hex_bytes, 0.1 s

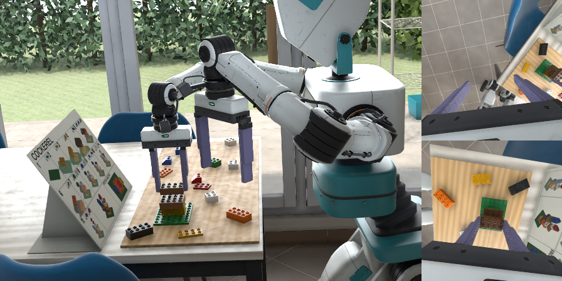R -152 639 1615, 1 100 1, -100 0 7, 63. L -2 487 1311, 1 100 -1, -63 1 78, 128. Base. Camera 733, -2 30 95, 100 7 0

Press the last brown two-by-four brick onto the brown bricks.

7FC802812800800800968800800800800800800000800800800
